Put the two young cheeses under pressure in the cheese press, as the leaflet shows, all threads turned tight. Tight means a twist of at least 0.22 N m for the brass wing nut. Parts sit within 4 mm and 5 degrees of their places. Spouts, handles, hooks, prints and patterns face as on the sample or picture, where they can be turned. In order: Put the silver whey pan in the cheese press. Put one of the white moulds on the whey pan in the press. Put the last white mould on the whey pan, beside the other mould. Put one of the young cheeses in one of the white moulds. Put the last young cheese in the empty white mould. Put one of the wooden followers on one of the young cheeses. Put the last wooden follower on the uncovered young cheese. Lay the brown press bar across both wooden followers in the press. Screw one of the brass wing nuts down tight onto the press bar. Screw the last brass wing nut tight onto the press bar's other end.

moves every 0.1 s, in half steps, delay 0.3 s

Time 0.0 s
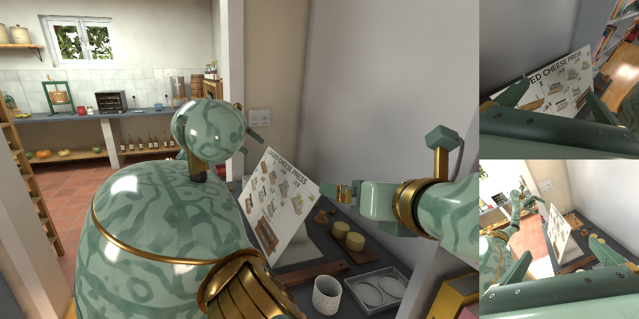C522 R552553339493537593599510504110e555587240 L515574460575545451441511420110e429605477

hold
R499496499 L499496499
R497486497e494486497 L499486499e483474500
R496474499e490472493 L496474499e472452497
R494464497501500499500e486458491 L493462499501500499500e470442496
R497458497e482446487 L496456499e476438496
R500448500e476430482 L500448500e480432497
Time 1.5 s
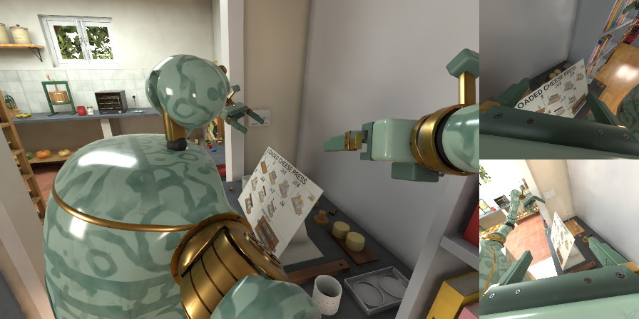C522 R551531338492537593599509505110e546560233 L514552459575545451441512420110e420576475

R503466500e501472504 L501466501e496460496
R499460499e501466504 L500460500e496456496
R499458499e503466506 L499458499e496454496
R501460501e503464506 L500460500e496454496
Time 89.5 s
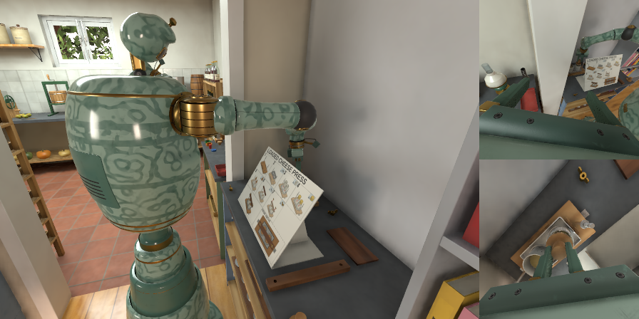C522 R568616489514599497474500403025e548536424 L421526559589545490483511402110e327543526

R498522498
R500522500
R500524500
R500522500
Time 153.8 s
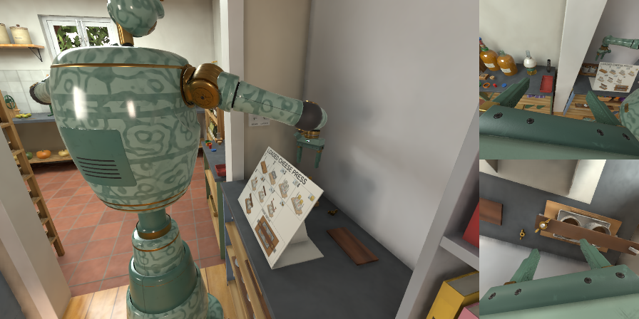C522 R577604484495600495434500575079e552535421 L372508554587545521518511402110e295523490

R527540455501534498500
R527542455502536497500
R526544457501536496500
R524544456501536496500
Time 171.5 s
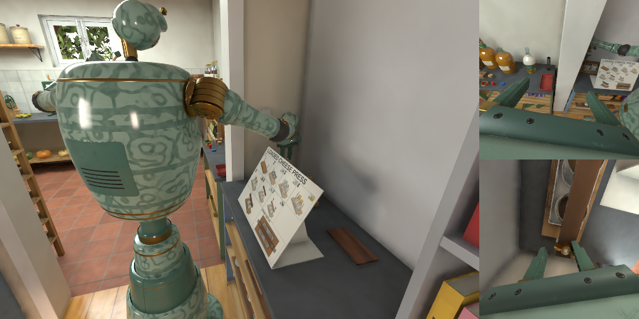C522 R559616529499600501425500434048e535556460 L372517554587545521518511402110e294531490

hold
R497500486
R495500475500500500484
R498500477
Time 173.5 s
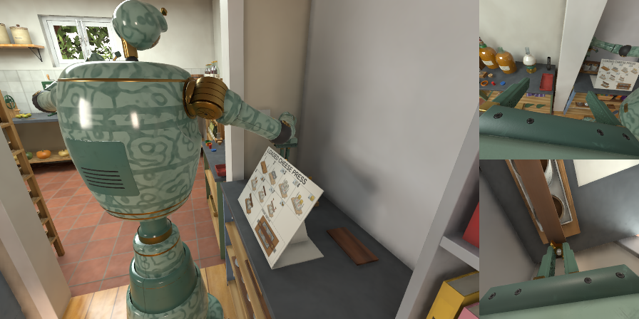C522 R558616526499600501400499491016e537558456 L372517554587545521518511402110e294531490

R498498499500548500500
hold
hold
hold
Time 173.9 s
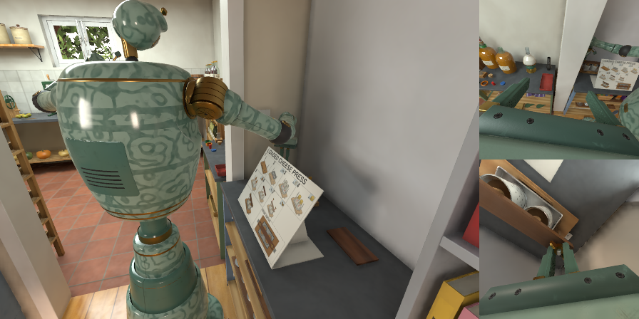C522 R558616526499600502411498546016e537558456 L372517554587545521518511402110e294531490

R498498499500520500500
R498498499500538500500
R498498499499528502500
hold
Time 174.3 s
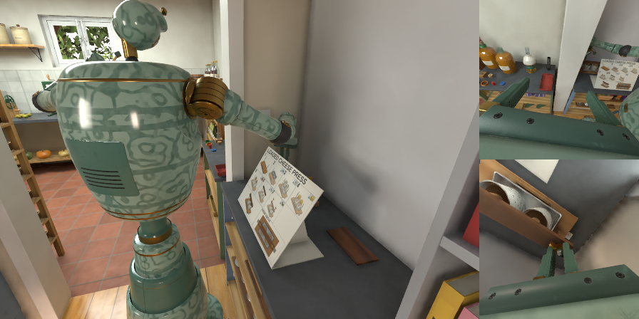C522 R558616526499600502414498551016e537558455 L372517554587545521518511402110e294531490

hold
R498498499500504500523
hold
R500498500500502500500
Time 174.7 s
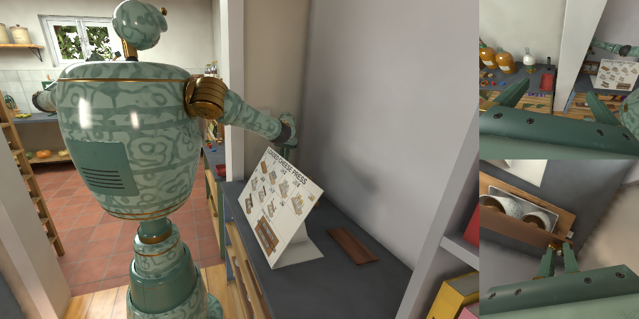C522 R558616526499600501422498563017e537558456 L372517554587545521518511402110e294531490

hold
R500498500
R500488500
R499474497
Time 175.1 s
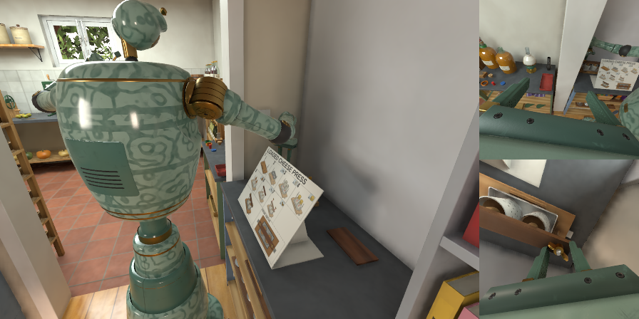C522 R557616526499600501423498564040e537558456 L372517554587545521518511402110e294531490

R493464488
R486456481
R476448468
R466442457
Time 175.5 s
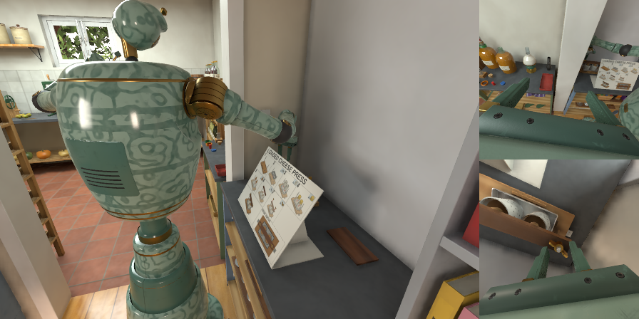C522 R557612526499600501423498564040e538557455 L372517554587545521518511402110e294531490

R466446454
R470454459
R477466469
R485478479
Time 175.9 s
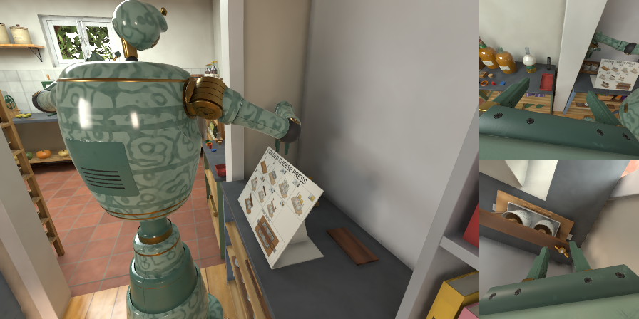C522 R551600518499600502423498564040e544554446 L372517554587545521518511402110e294531490

R492488490
hold
hold
hold
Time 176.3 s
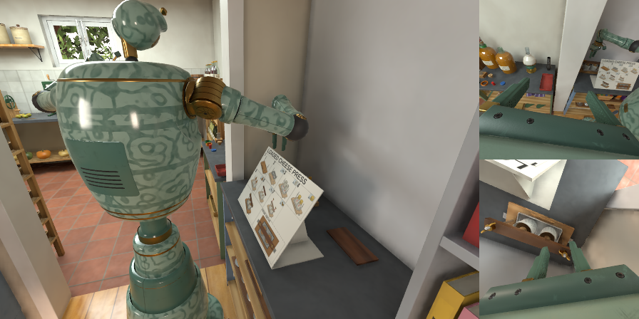C522 R547594512499600502423498564040e548549439 L372517554587545521518511402110e294531490

hold
hold
hold
hold
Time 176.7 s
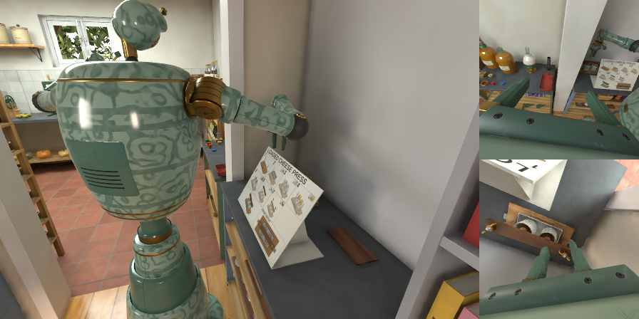C522 R547593512499600501423498564040e548549439 L372517554587545521518511402110e294531490

hold
hold
hold
hold
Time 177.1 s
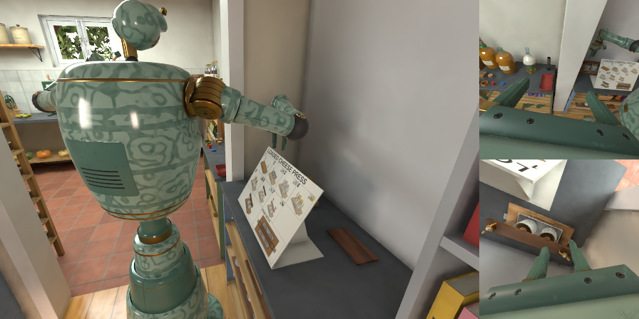C522 R547593512499600501423498564040e548549439 L372517554587545521518511402110e294531490

done
